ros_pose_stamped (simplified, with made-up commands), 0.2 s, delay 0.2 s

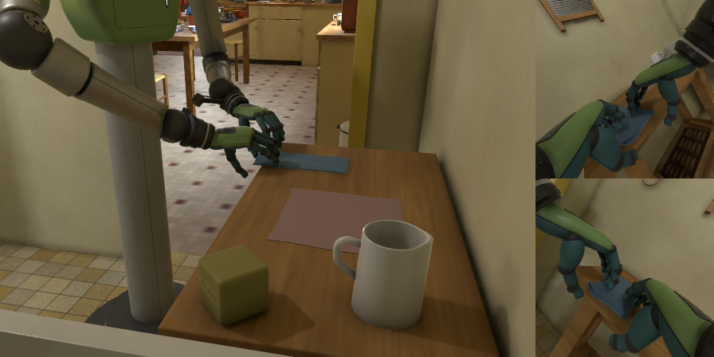R 464 22 781, 28 45 -85, 60 61 52, 66, tips 15 6 124, 21 87 126, 4 88 125, -13 88 122, -28 90 109. L 424 84 792, 51 -15 -85, -85 6 -52, 46, tips 15 -16 124, 21 -77 125, 4 -78 125, -13 -78 122, -27 -80 109. Camera 1149 -761 1183, -59 71 -39, 77 64 0
right_pose: {position: {x: 0.4642, y: 0.0219, z: 0.7809}, orientation: {x: 0.347, y: 0.896, z: 0.272, w: 0.050}}
right_gripper: {position: 0.0662}
right_thumb: {thumb_x: 0.0145, thumb_y: 0.0063, thumb_z: 0.1244}
right_index: {index_x: 0.0210, index_y: 0.0875, index_z: 0.1256}
right_middle: {middle_x: 0.0043, middle_y: 0.0876, middle_z: 0.1252}
right_ring: {ring_x: -0.0127, ring_y: 0.0883, ring_z: 0.1218}
right_little: {little_x: -0.0277, little_y: 0.0896, little_z: 0.1091}
left_pose: {position: {x: 0.4235, y: 0.0843, z: 0.7919}, orientation: {x: -0.645, y: 0.712, z: -0.237, w: 0.142}}
left_gripper: {position: 0.0465}
left_thumb: {thumb_x: 0.0147, thumb_y: -0.0160, thumb_z: 0.1245}
left_index: {index_x: 0.0213, index_y: -0.0772, index_z: 0.1251}
left_middle: {middle_x: 0.0042, middle_y: -0.0777, middle_z: 0.1254}
left_ring: {ring_x: -0.0129, ring_y: -0.0785, ring_z: 0.1220}
left_little: {little_x: -0.0274, little_y: -0.0805, little_z: 0.1092}

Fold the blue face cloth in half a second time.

right_pose: {position: {x: 0.4647, y: 0.0213, z: 0.7719}, orientation: {x: 0.347, y: 0.896, z: 0.272, w: 0.050}}
right_gripper: {position: 0.0664}
right_thumb: {thumb_x: 0.0146, thumb_y: 0.0062, thumb_z: 0.1243}
right_index: {index_x: 0.0210, index_y: 0.0877, index_z: 0.1256}
right_middle: {middle_x: 0.0043, middle_y: 0.0878, middle_z: 0.1252}
right_ring: {ring_x: -0.0127, ring_y: 0.0884, ring_z: 0.1218}
right_little: {little_x: -0.0278, little_y: 0.0894, little_z: 0.1092}
left_pose: {position: {x: 0.4254, y: 0.0850, z: 0.7809}, orientation: {x: -0.645, y: 0.711, z: -0.241, w: 0.142}}
left_gripper: {position: 0.0466}
left_thumb: {thumb_x: 0.0147, thumb_y: -0.0163, thumb_z: 0.1244}
left_ring: {ring_x: -0.0129, ring_y: -0.0786, ring_z: 0.1220}
left_little: {little_x: -0.0274, little_y: -0.0799, little_z: 0.1091}
